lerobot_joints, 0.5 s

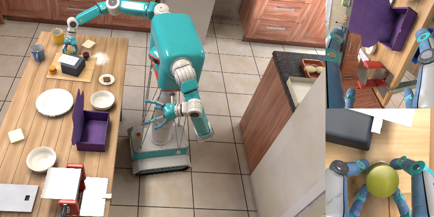R joints 80 43 -97 46 -50 54 -118, 645 -278 932, 20 36 -91, 56 -81 -20, 47, tips 0 -30 123, 30 0 123, 0 30 123, -31 0 123. L joints -18 47 82 132 -74 96 -122, 233 507 1205, 83 -29 -47, -47 -82 -33, 126, tips 0 73 123, 73 0 123, 0 -73 123, -73 0 123. Torso joints 507. Base. Camera 469 1388 2329, -20 -62 -76, -98 19 11
{"right_j1.pos": 80.0, "right_j2.pos": 43.2, "right_j3.pos": -97.2, "right_j4.pos": 45.8, "right_j5.pos": -49.9, "right_j6.pos": 53.9, "right_j7.pos": -117.6, "right_grip.pos": 37, "right_thumb_x.pos": 0.0, "right_thumb_y.pos": -30.1, "right_thumb_z.pos": 123.1, "right_index_x.pos": 30.3, "right_index_y.pos": 0.0, "right_index_z.pos": 123.3, "right_middle_x.pos": 0.0, "right_middle_y.pos": 30.4, "right_middle_z.pos": 123.3, "right_ring_x.pos": -31.5, "right_ring_y.pos": 0.0, "right_ring_z.pos": 122.8, "left_j1.pos": -17.9, "left_j2.pos": 46.6, "left_j3.pos": 81.7, "left_j4.pos": 131.5, "left_j5.pos": -73.9, "left_j6.pos": 96.4, "left_j7.pos": -122.1, "left_grip.pos": 100, "left_thumb_x.pos": 0.0, "left_thumb_y.pos": 72.7, "left_thumb_z.pos": 123.1, "left_index_x.pos": 72.8, "left_index_y.pos": 0.0, "left_index_z.pos": 123.1, "left_middle_x.pos": 0.0, "left_middle_y.pos": -72.8, "left_middle_z.pos": 123.1, "left_ring_x.pos": -72.8, "left_ring_y.pos": 0.0, "left_ring_z.pos": 123.1, "t1.pos": 507.0, "forward.pos": 0.0, "left.pos": 0.0, "turn_left.pos": 0.0}

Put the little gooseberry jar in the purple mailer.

{"right_j1.pos": 80.2, "right_j2.pos": 43.5, "right_j3.pos": -97.1, "right_j4.pos": 45.9, "right_j5.pos": -49.9, "right_j6.pos": 54.1, "right_j7.pos": -117.6, "right_grip.pos": 21, "right_thumb_x.pos": 0.0, "right_thumb_y.pos": -15.8, "right_thumb_z.pos": 118.4, "right_index_x.pos": 11.1, "right_index_y.pos": 0.0, "right_index_z.pos": 116.8, "right_middle_x.pos": 0.0, "right_middle_y.pos": 10.8, "right_middle_z.pos": 116.4, "right_ring_x.pos": -13.2, "right_ring_y.pos": 0.0, "right_ring_z.pos": 116.9, "left_j1.pos": -17.9, "left_j2.pos": 46.6, "left_j3.pos": 81.7, "left_j4.pos": 131.5, "left_j5.pos": -73.9, "left_j6.pos": 96.4, "left_j7.pos": -122.2, "left_grip.pos": 100, "left_thumb_x.pos": 0.0, "left_thumb_y.pos": 72.7, "left_thumb_z.pos": 123.1, "left_index_x.pos": 72.8, "left_index_y.pos": 0.0, "left_index_z.pos": 123.1, "left_middle_x.pos": 0.0, "left_middle_y.pos": -72.8, "left_middle_z.pos": 123.1, "left_ring_x.pos": -72.8, "left_ring_y.pos": 0.0, "left_ring_z.pos": 123.1, "t1.pos": 507.0, "forward.pos": 0.0, "left.pos": 0.0, "turn_left.pos": 0.0}
